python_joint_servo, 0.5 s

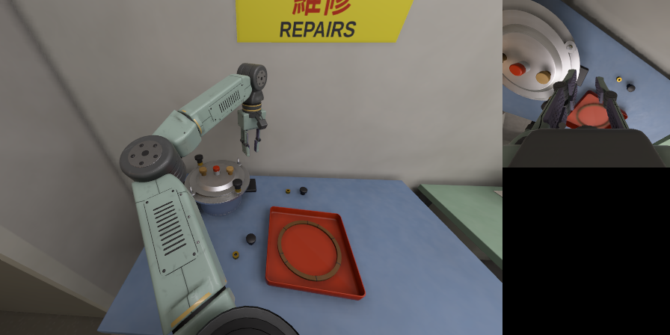R joints -36 108 77 74 76 107 113, 796 -30 225, 0 1 -100, 42 -91 -1, 32. Torso joints 619. Base. Camera 242 -4 562, 79 -4 -61, -5 -100 0
arm.servo_j([-0.632, 1.890, 1.345, 1.297, 1.321, 1.868, 1.976])
arm.gripper.move(0.032)
torso.move(0.619)
base.move(0.000, 0.000, 0.000)

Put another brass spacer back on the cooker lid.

arm.servo_j([-0.404, 1.893, 1.385, 1.291, 1.300, 1.834, 1.747])
